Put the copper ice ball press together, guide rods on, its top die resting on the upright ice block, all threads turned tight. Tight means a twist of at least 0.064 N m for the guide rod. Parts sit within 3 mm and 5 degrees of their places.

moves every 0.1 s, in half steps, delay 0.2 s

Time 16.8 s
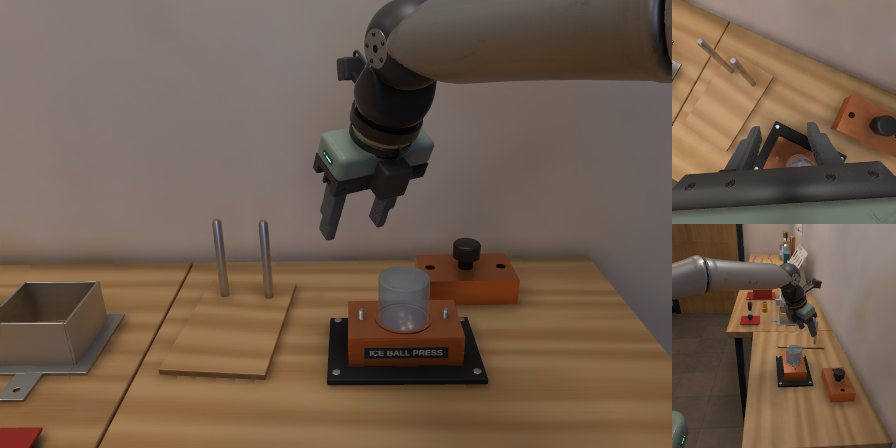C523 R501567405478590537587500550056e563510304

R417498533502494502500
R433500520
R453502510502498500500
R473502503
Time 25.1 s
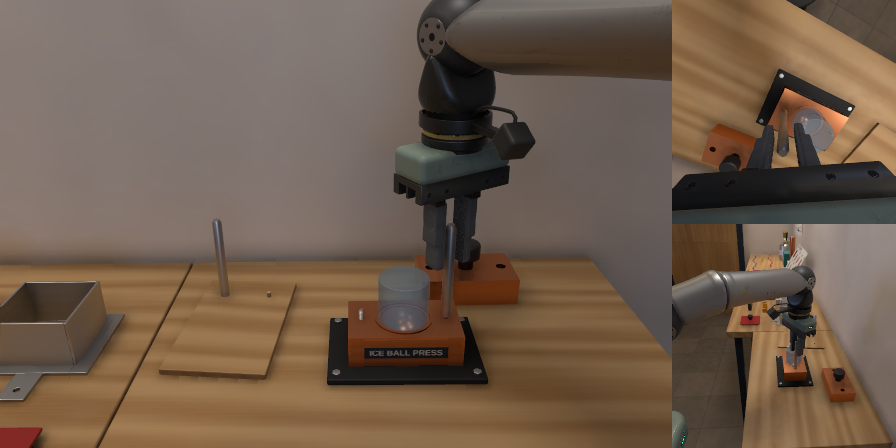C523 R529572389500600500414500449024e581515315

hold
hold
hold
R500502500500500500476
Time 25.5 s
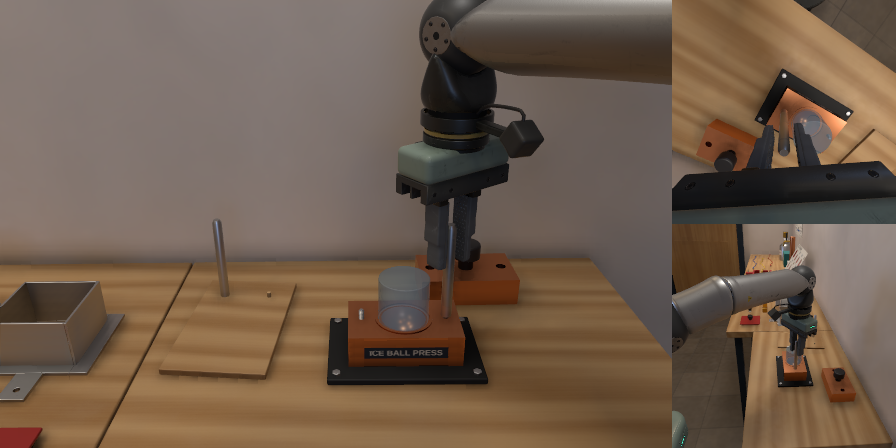C523 R529572389500600500417500445024e585517318

hold
R500500500
hold
R500500500500518500500
R500500500500560500500
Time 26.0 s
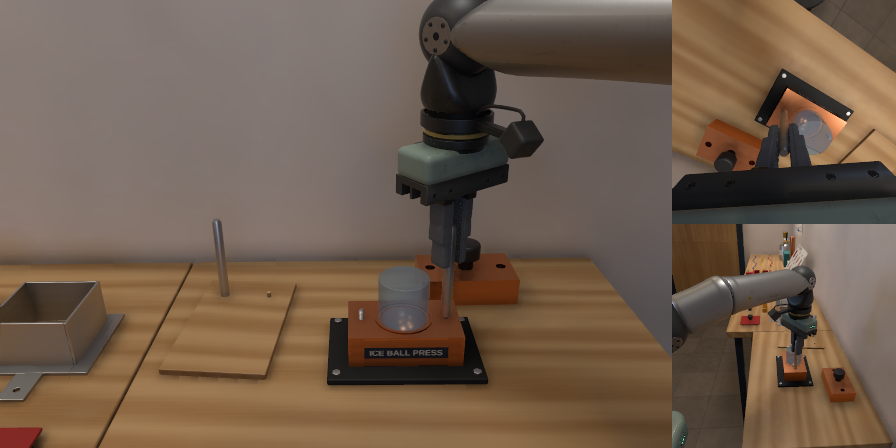C523 R529572389500600500417500445011e585517318

R500500500500594500500
R500500500500606500500
R500500500500606500500
R498500500500606500500
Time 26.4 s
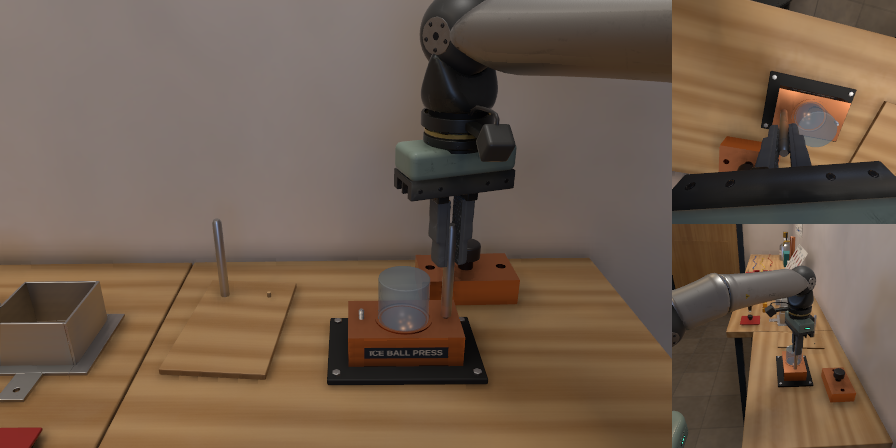C523 R529572389500600500402500483011e583515316

R498500500500608500500
R498500500500608500500
R498500500500608500500
R498500502500608500500
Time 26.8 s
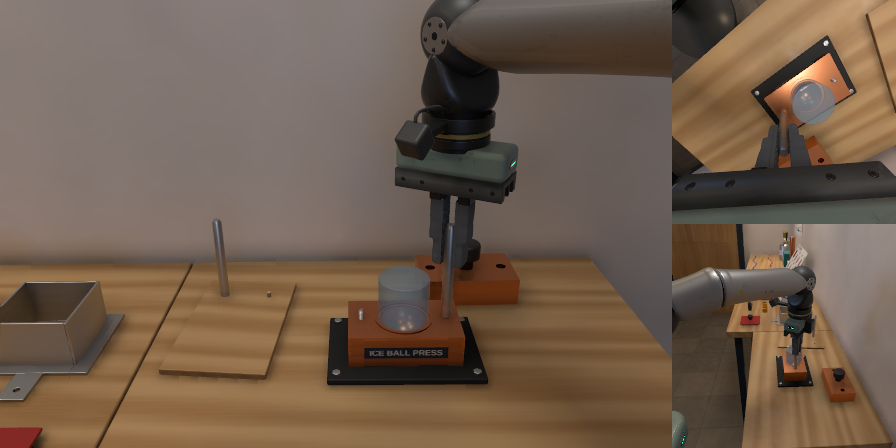C523 R529572389500600500420500560011e578513313

R496500501500608500500
R496500501500608500500
R496500501500606500500
R496500501500606500500
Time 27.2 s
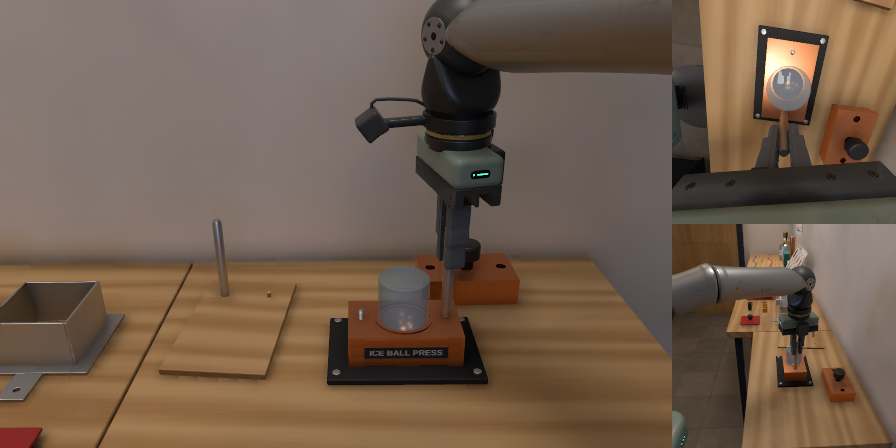C523 R529572389500600500490500600011e574512310

R497500504500608500500
R497500504500608500500
R497500504500608500500
R497500504500608500500
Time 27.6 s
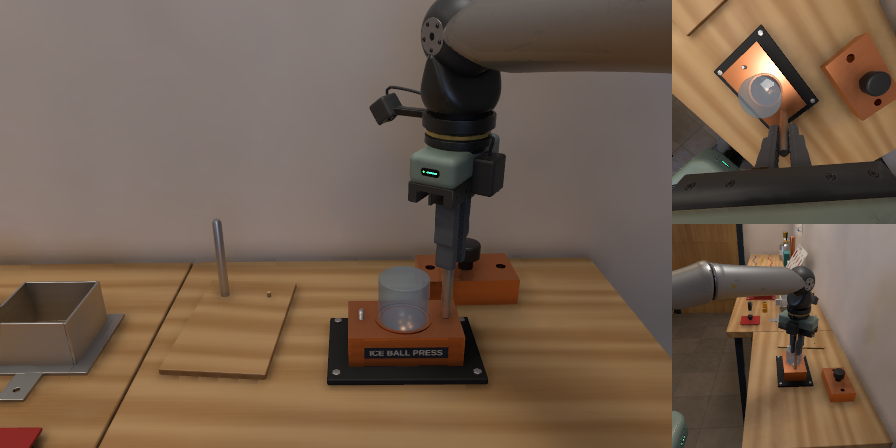C523 R529572389500600500566500575011e571511308

R497500504500608500500
R497500504500608500500
R499500504500608500500
R499500504500606500500
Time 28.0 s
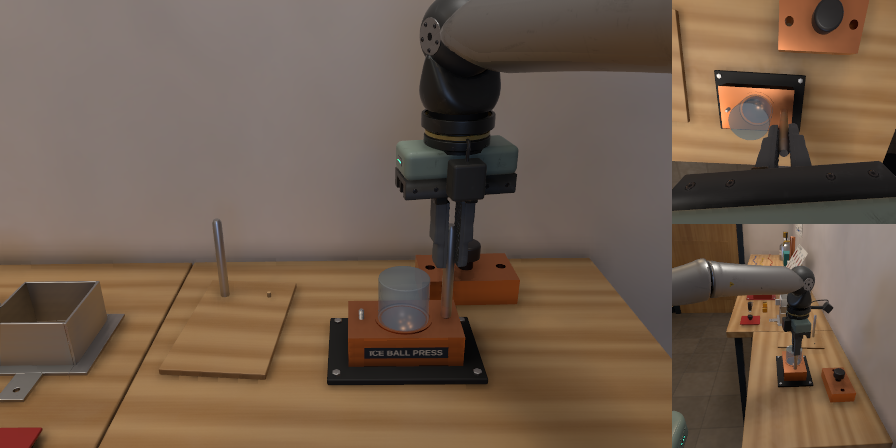C523 R529572388500600500600500502011e568510307

R499500504500606500500
R499500504500608500500
R499500504500608500500
R501500504500608500500
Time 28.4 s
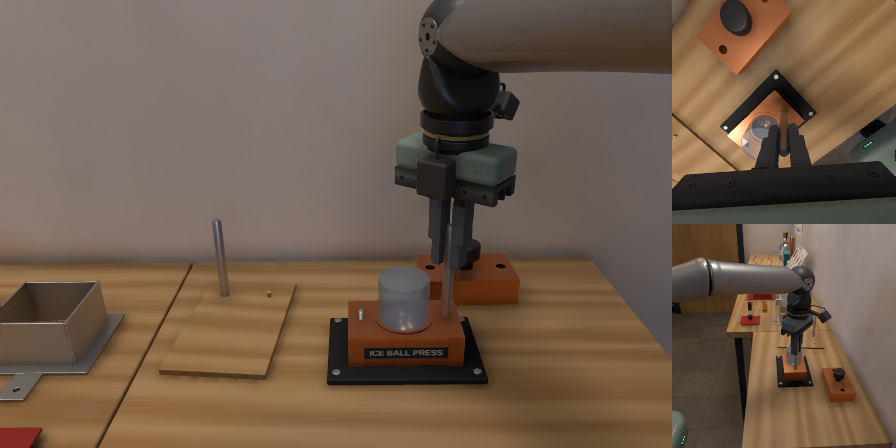C523 R529572388500600500570500428011e565510306

R502500502500608500500
R502500502500608500500e496500499
R502500502500608500500
R502500502500608500500
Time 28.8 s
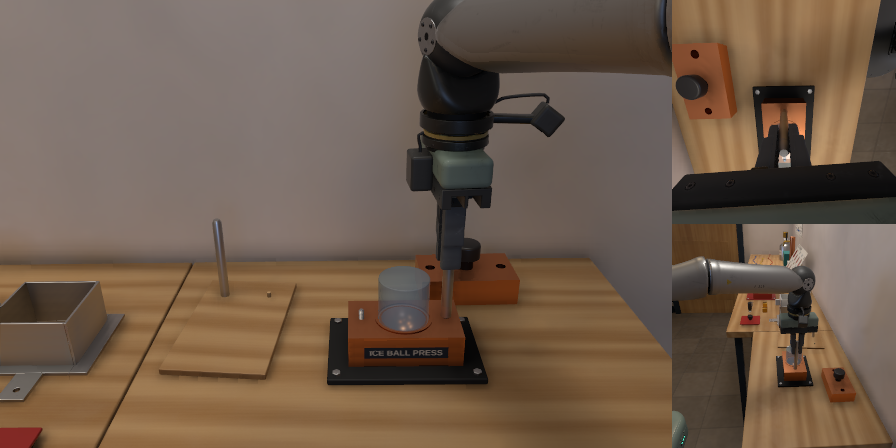C523 R529572389500600500495500400011e562510305

R500500502500596500500
R500500500500564500500
R500500500500536500500
R500500500500526500500
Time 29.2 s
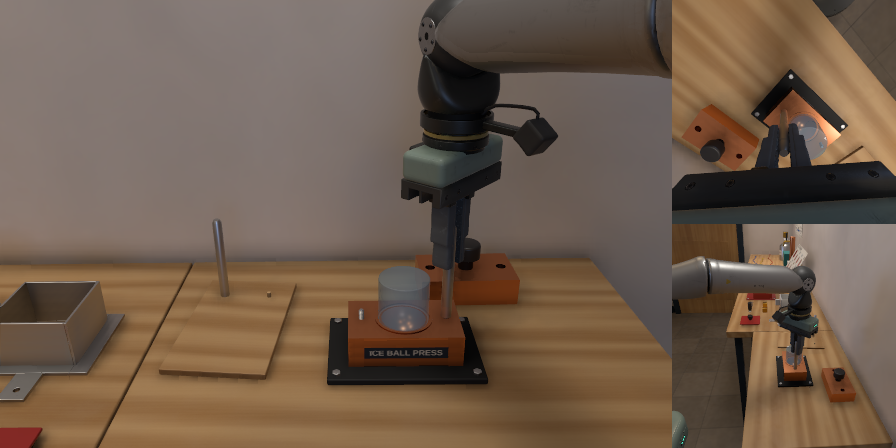C523 R529573389500600500425500433011e560510304

R500502500500524500500
R500502500500524500500e469504490
R500504500498524500500e442508483
R500504500500524500500e432512481
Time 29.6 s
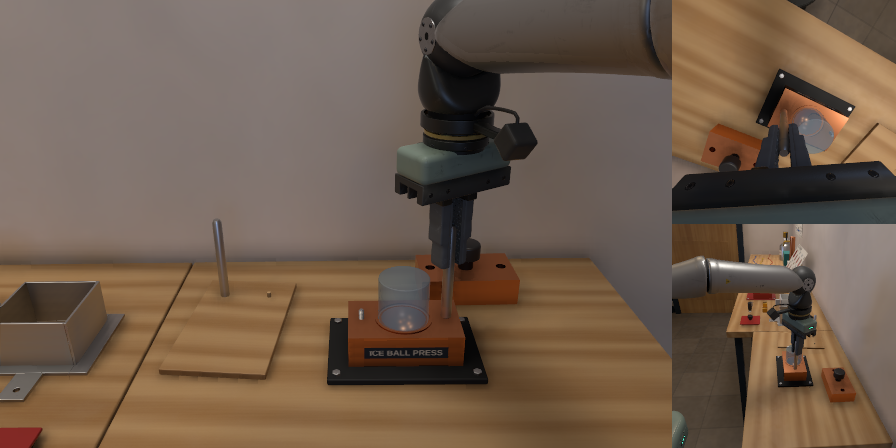C523 R529573389500600500412500453011e560510304

R500502500500524500500e432516483
R500500500500518500500e451512489
hold
hold
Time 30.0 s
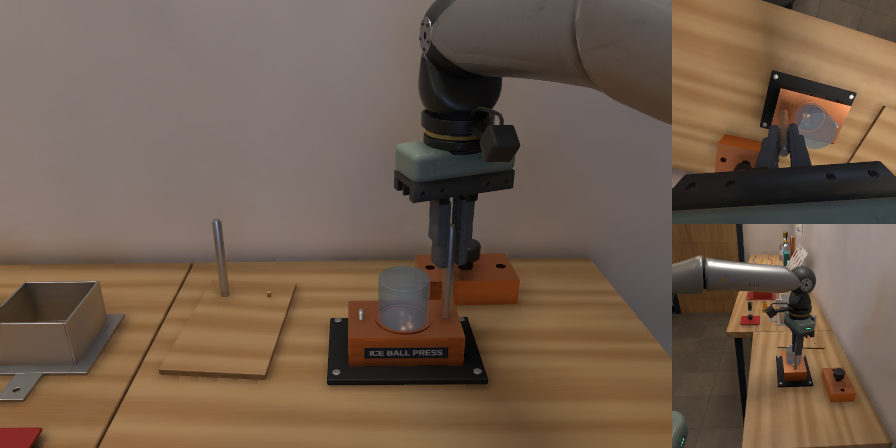C523 R529573389500600500404500471011e546513300

hold
R500500500500500500511
hold
hold
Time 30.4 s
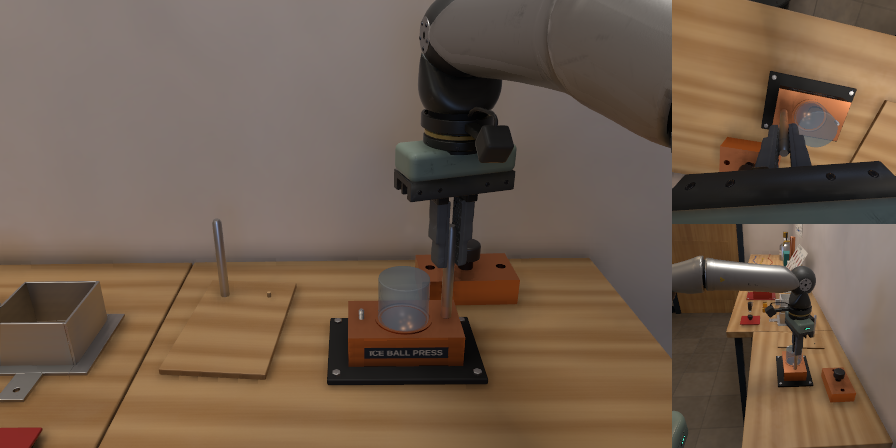C523 R529573389500600500403500474011e544513300

hold
R500500500500486500500
R500500500500444500500
R500500500500408500500
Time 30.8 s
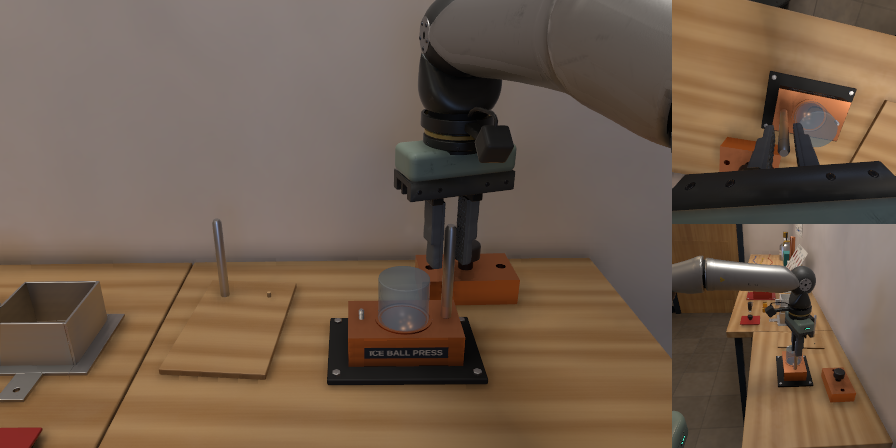C523 R529573389500600500404500473022e544513300

R500500500500394500500
R500500500500392500500
R500500500500392500500
R500500500500392500500
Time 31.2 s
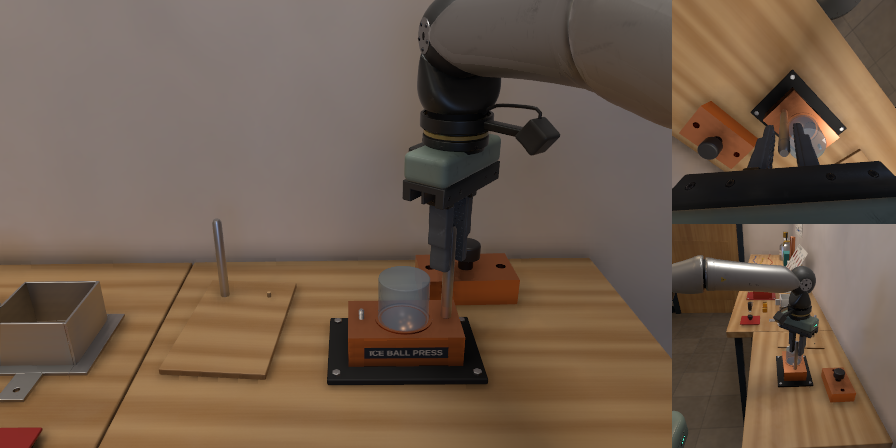C523 R529573389500600500443500418022e547512301

R500500500500392502500
R500500500500394502500
R500500500500394500500
R500500500500392500500
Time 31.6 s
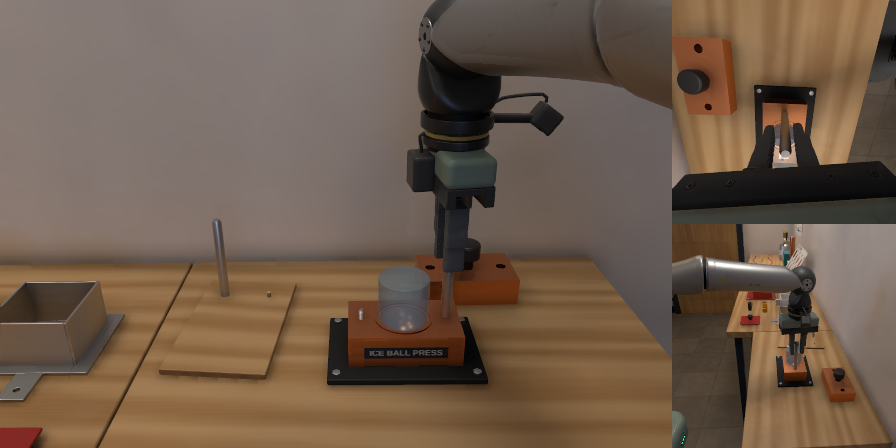C523 R529573389500600500521500402022e551511301

R500500500500392500500
R500500500500392500500
R500500500500392500500
R500500500500392500500e506500501
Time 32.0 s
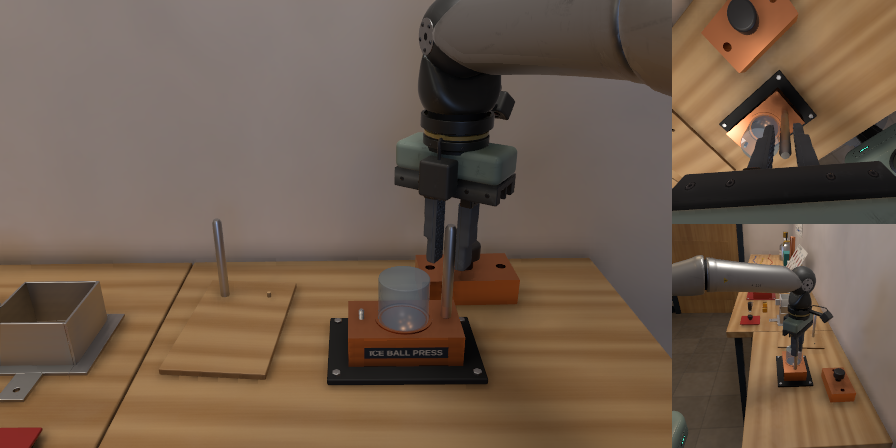C523 R529573389500600500586500449022e555511302

R500500500500392500500
R500500500500392500500
R502498500500394500500
R498500500500392500500
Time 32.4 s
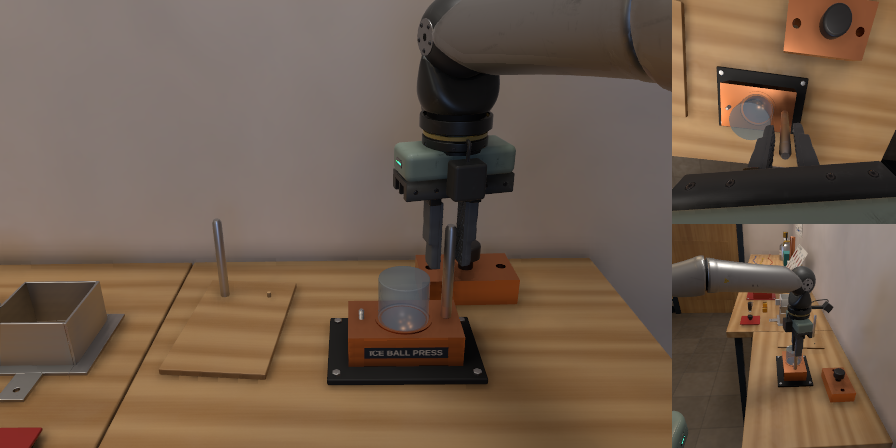C523 R529573389500600500596500529022e557511303

R498500500500392500500
R500500500500392500500
R500500500500392500500
R502500500500394500500
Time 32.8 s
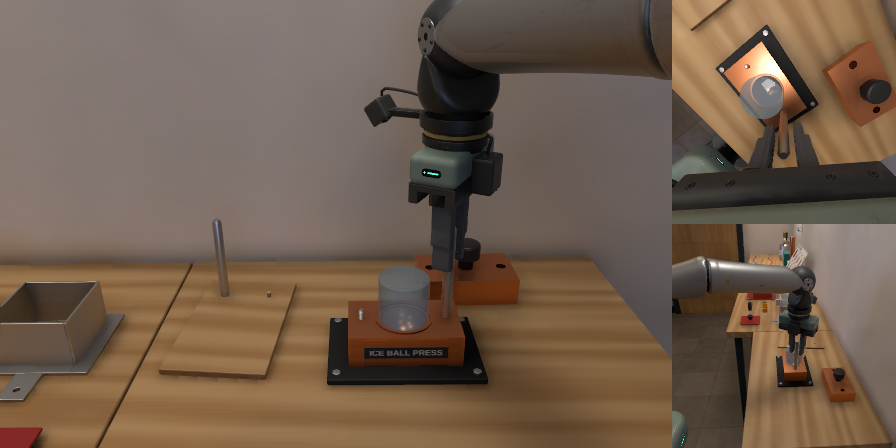C523 R529572389500600500544500590022e560510304

R500500500500394500500
R500500500500392500500
R500502500500392500500
R500500500500392502500
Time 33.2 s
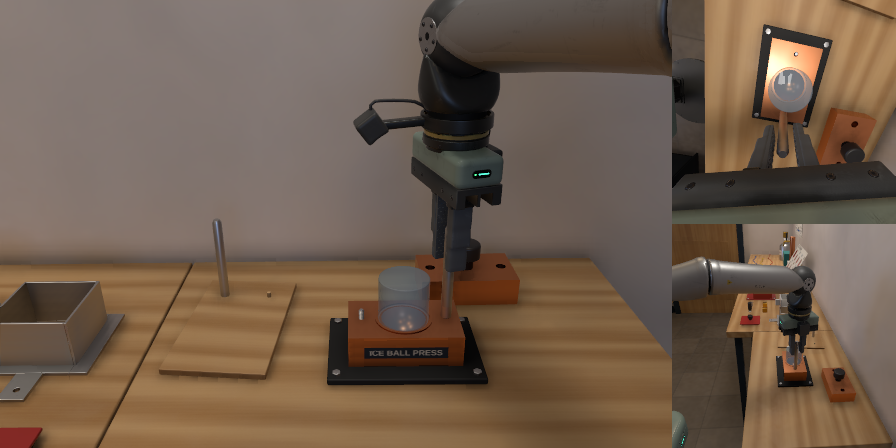C523 R529572389500600500464500593022e563510305

R500500500500392500500
R500500500500392500500e506500501
R500500500500392500500
R500500500500402500500
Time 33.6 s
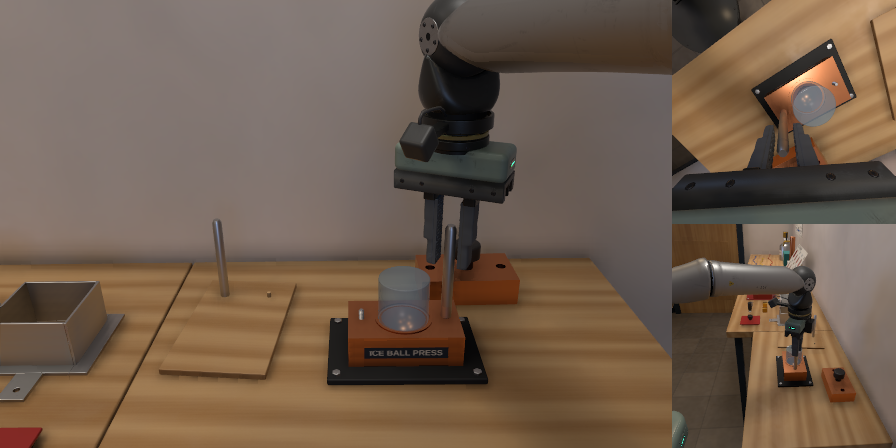C523 R529573389500600500407500537022e565510306

R500500500500432500500
R500500500500460502500
R500502500500470500500e521504510
R500502500500472500500e546510525
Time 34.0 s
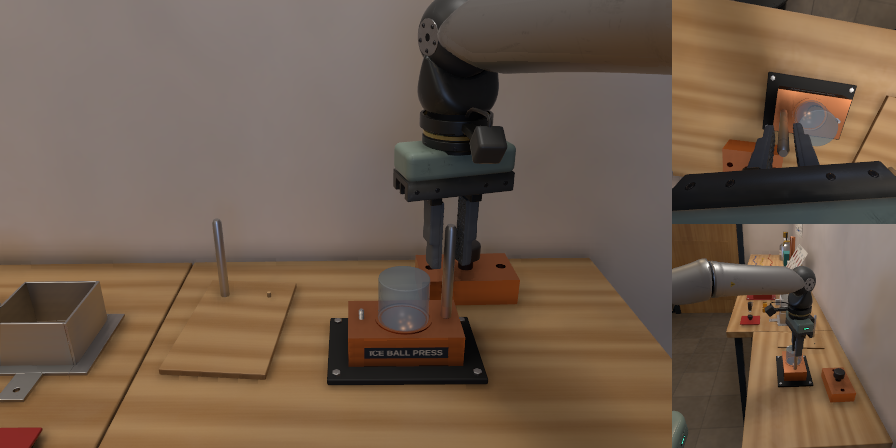C523 R529573389500600500403500475022e567511307

R500502500500472500500e562516536
R502500500500472500500e568522541
R498498500500472502500e565528545
R498496500500482502500e545522531
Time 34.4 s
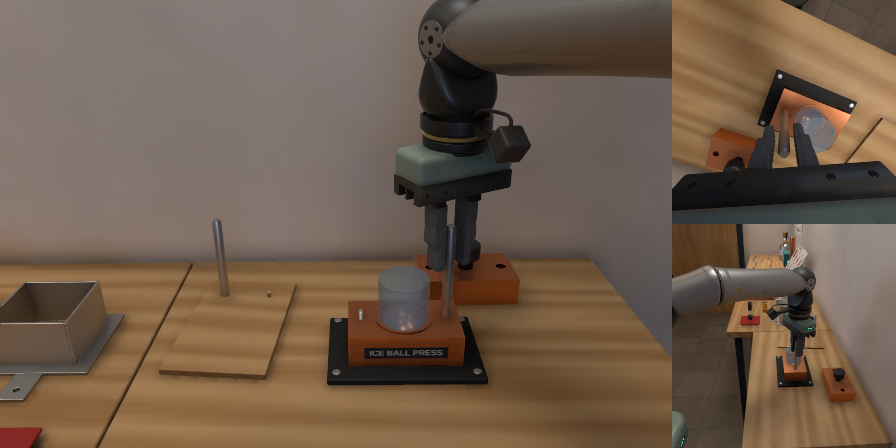C523 R529573389500600500411500455022e576513312

hold
R498500498500498500500
R500500500500498500478
R500500500500500500500
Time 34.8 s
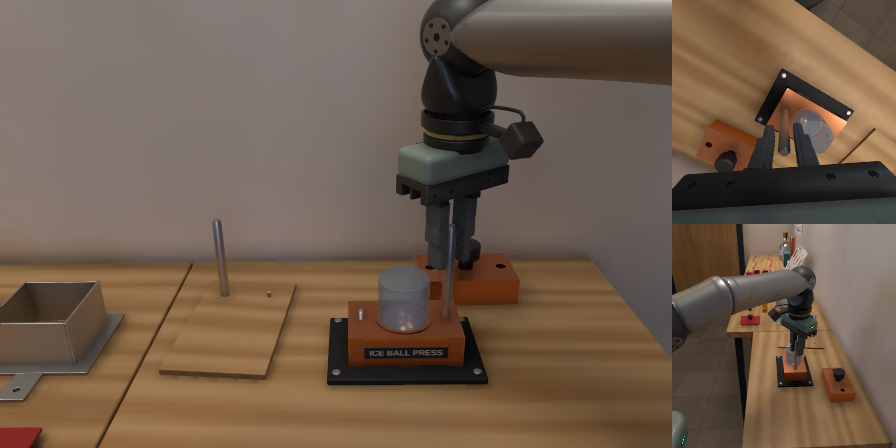C523 R529572389500600500416500445022e585517318

hold
hold
hold
R500500500500532500500
R500500500500578500500
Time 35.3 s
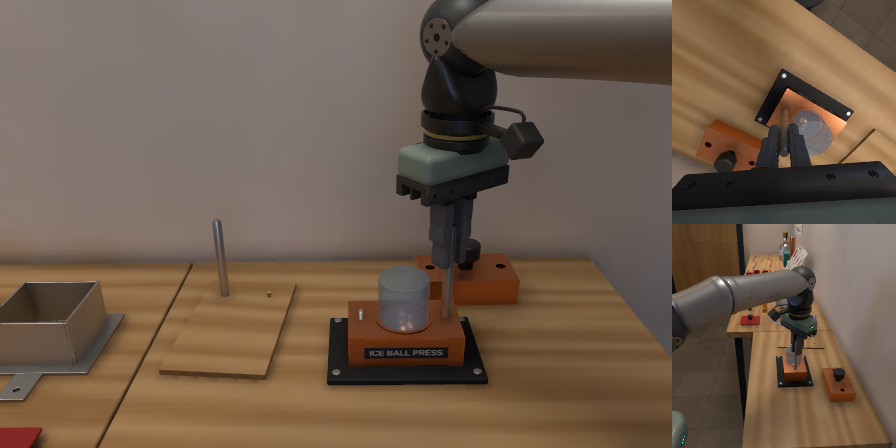C523 R529573389500600500417500445011e585517318

R500500500500602500500
R500500500500606500500
R498500500500608500500
R498500500500608500500
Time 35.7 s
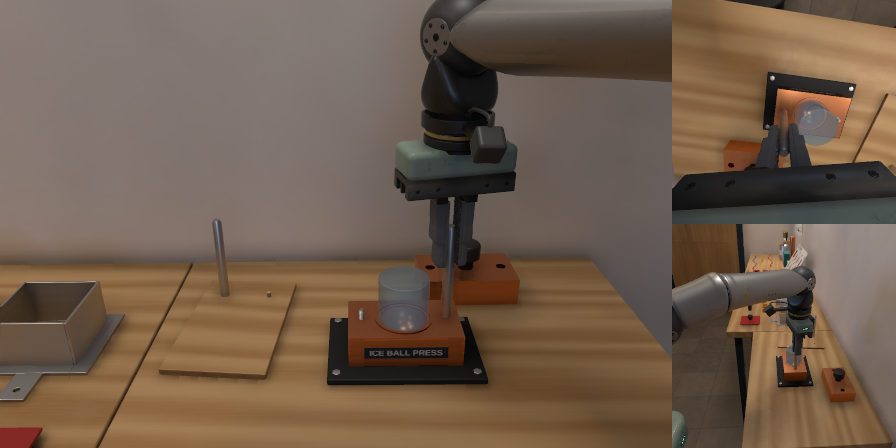C523 R529573389500600500400500490011e582515316

R498500500500608500500
R498502500500608500500
R498500502500608500500
R498500502500606500500
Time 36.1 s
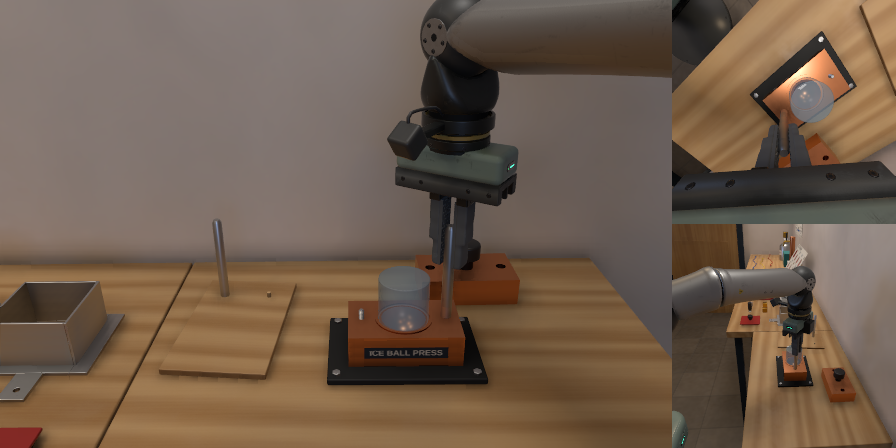C523 R529573389500600500425500567011e578513312

R498500502500606500500
R498500502500608500500
R496502501500608500500
R498502502500608500500
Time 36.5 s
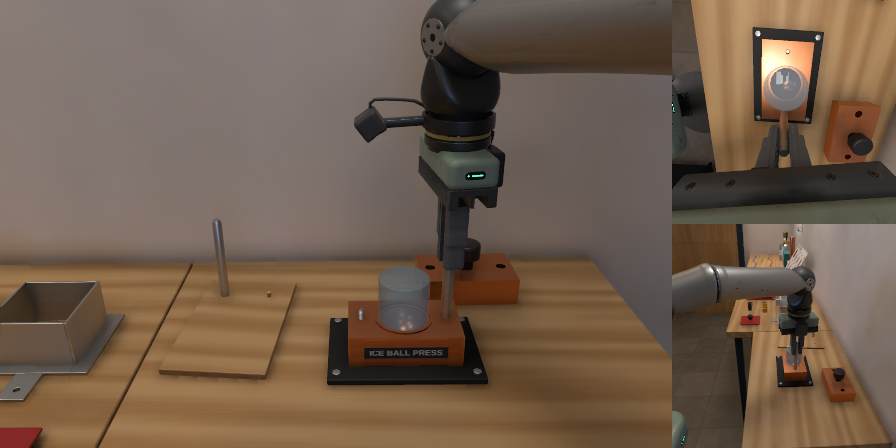C523 R529573389500600500498500600011e574512310

R497502504500608500500
R497500504500608500500
R497500504500608500500
R497502504500608500500
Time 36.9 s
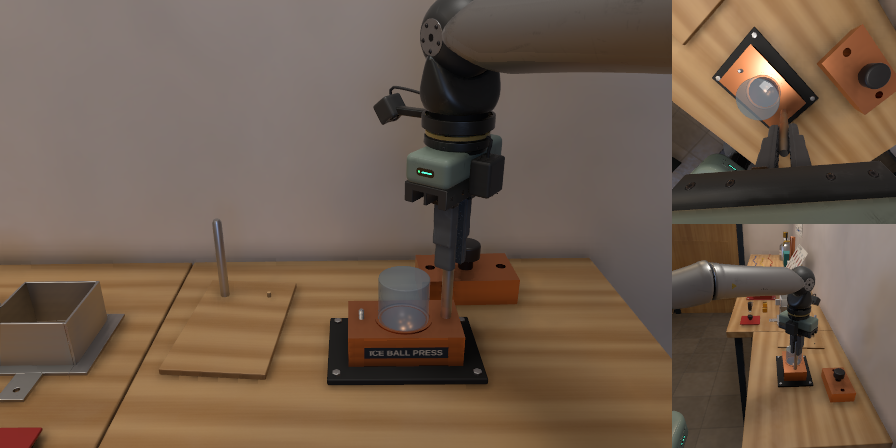C523 R529573389500600500572500569011e570511308

R497502504500608500500
R499502504500608500500
R499502504500608500500
R499500504500608500500
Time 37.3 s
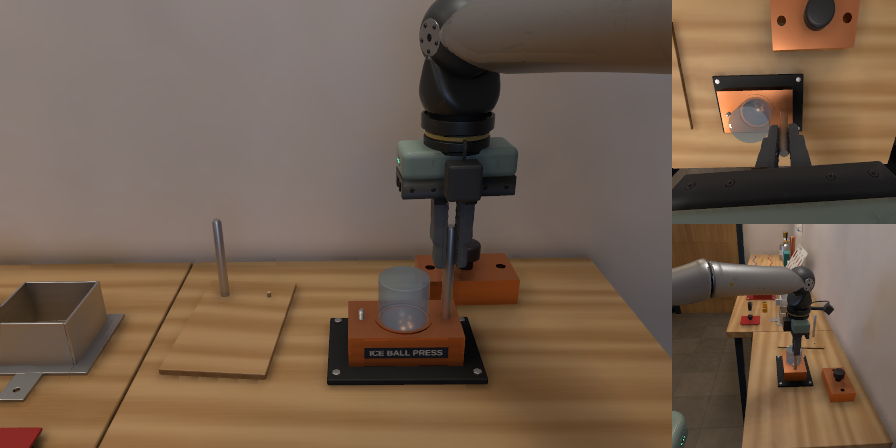C523 R529573388500600500600500494011e567510307

R499500504500606500500e496502501
R499502504500608500500
R499502504500608500500
R500502502500608500500
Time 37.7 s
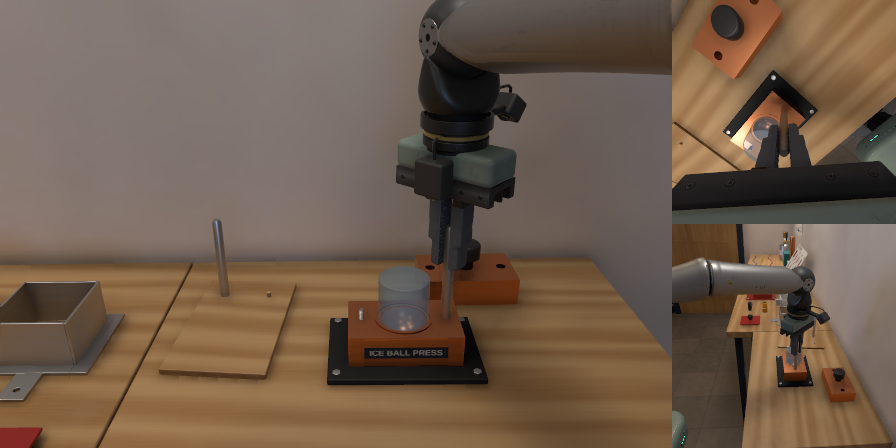C523 R529573389500600500564500423011e565510306

R502502502500608500500
R502502502500608500500
R502502502500608500500
R500502502500608500500
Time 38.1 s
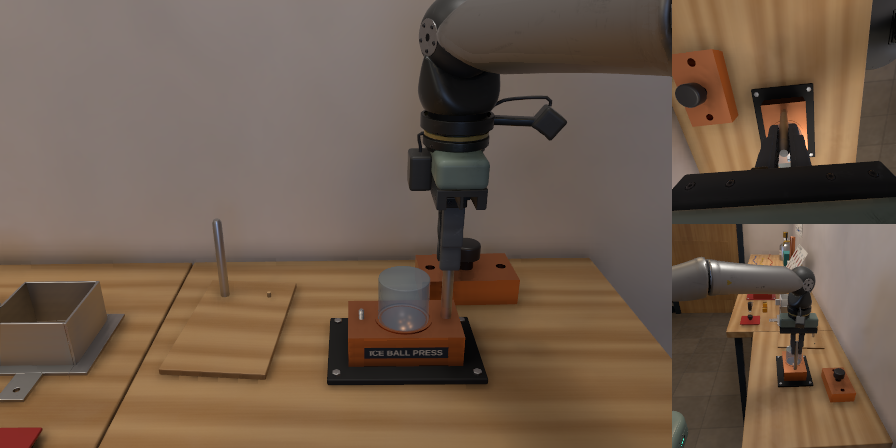C523 R529573389500600500486500401011e563510305

R500500502500582500500
R500500500500548500500
R500500500500530500500
R500500500500526500500
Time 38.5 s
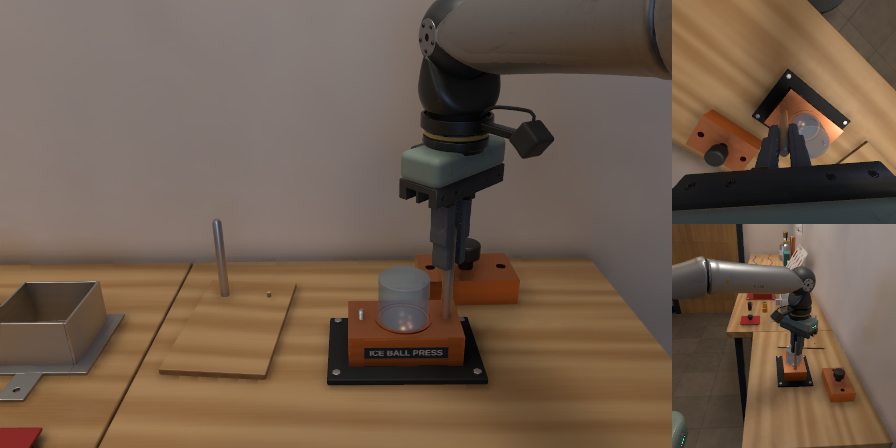C523 R529573389500600500423500437011e560510304

R500502500498526500500e482502497
R500504500498524500500e457504488
R500504500500524500500e438508482
R500504500498524500500e432514483
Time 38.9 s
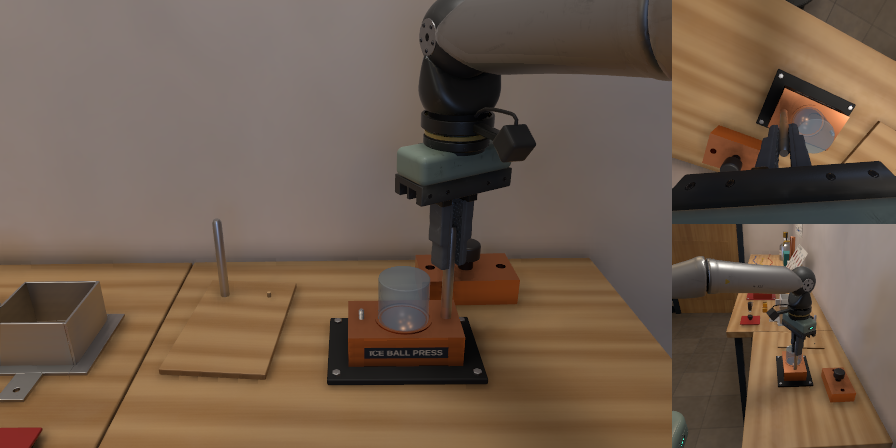C523 R529573389500600500410500455011e558510304

R500502500500522500500e439516487
R500502500500512500500
hold
hold
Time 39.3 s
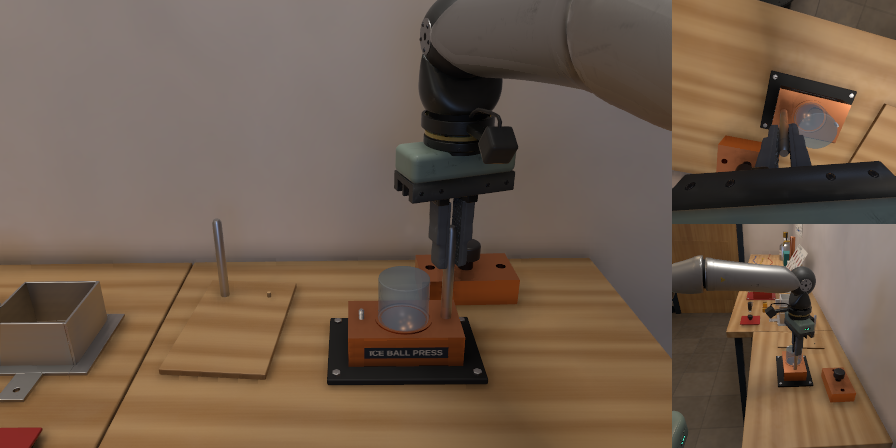C523 R529573389499600500404500472011e545513300

R500500500500500500511
hold
R500500500500498500500
R500500500500466500500
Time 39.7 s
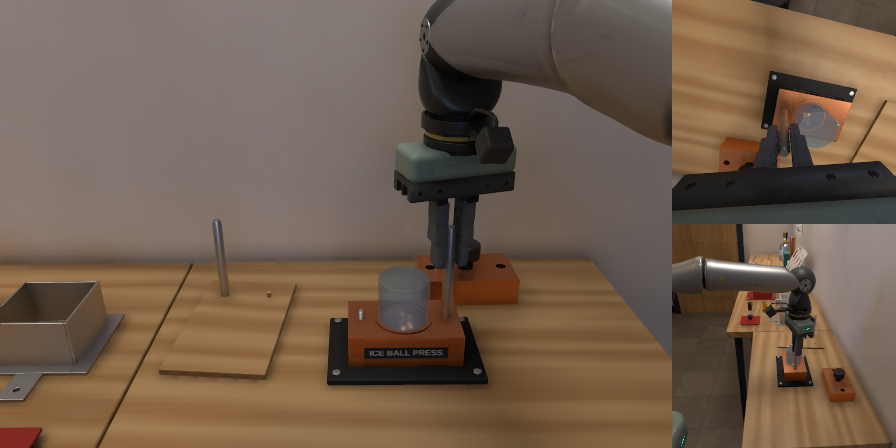C523 R529573389500600500403500474022e544513300

R500500500500424500500
R500500500500400500500
R500500500500392500500
R500500500500392500500
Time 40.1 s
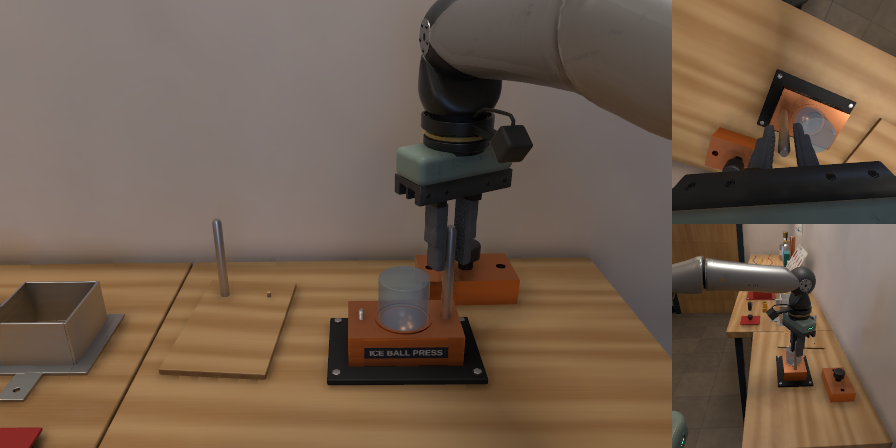C523 R529573389500600500415500448022e546513300

R500500500500392500500
R500500500500392500500
R500500500500392500500
R500500500500392502500
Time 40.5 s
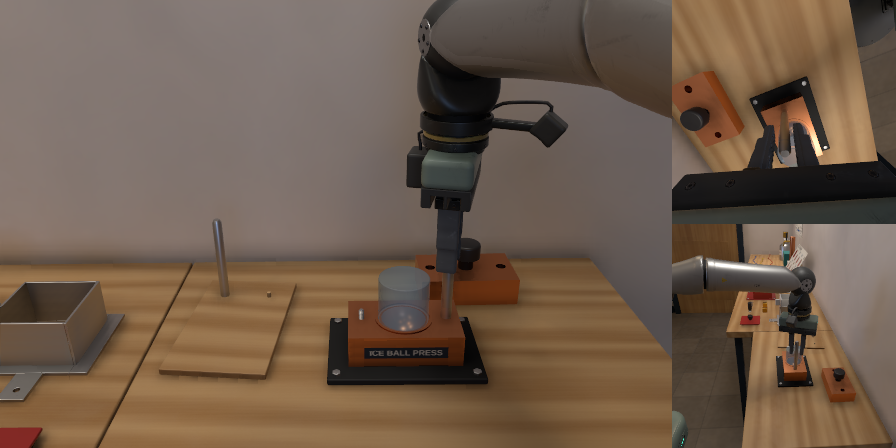C523 R529573389500600500480500402022e550512301

R500500500500392500500e508498503
R500500500500392500500
R498500500500392500500
R502500500500392500500
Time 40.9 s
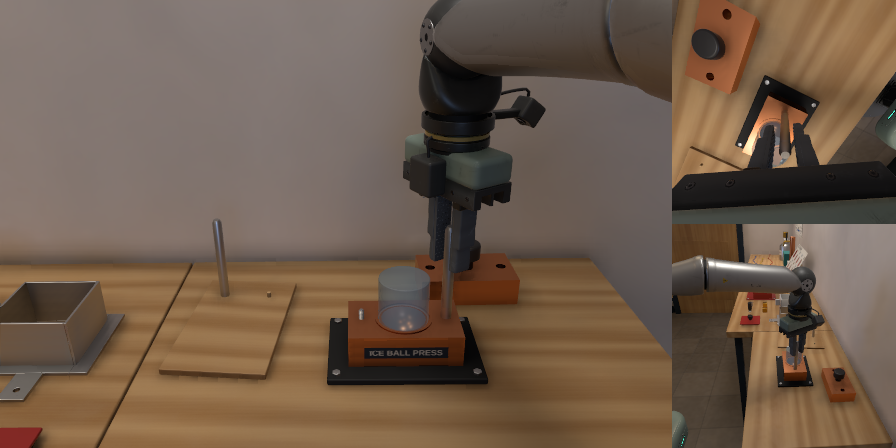C523 R529573389500600500558500419022e553511302

R500500500500392500500
R500500500500392500500
R500500500500392500500
R500500500500392500500
